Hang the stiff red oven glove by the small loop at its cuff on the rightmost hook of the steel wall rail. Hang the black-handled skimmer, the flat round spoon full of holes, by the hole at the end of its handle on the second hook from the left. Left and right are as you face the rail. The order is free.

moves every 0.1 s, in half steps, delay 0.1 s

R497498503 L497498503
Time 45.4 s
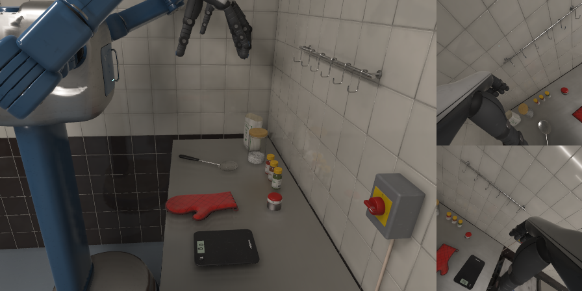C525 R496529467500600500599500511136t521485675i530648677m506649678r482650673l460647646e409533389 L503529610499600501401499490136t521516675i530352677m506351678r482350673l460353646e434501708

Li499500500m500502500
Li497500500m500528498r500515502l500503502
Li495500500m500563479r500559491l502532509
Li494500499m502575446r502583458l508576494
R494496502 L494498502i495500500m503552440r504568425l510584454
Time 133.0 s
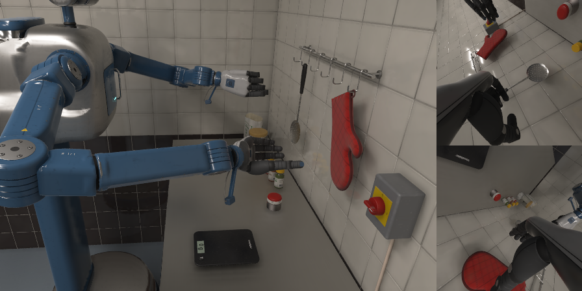C525 R556612467599504514486539591136t521484675i530649677m505649678r482650672l460647646e399579388 L551589597587513548452500588023t524465654i524402656m509438606r486442593l470444584e445598694

hold
hold
hold
hold
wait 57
done
